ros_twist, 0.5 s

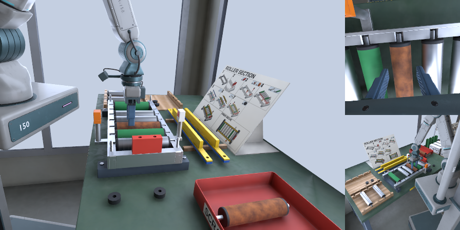R 406 120 90, 0 0 -100, -37 93 0, 49. Base. Camera 601 -544 367, -7 94 -34, 99 11 9

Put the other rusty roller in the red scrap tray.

twist: {linear: {x: 0.000, y: 0.001, z: -0.050}, angular: {x: 0.00, y: 0.00, z: 0.00}}
gripper: {position: 0.049}
cmd_vel: {linear: {x: 0.000, y: 0.000}, angular: {z: 0.000}}
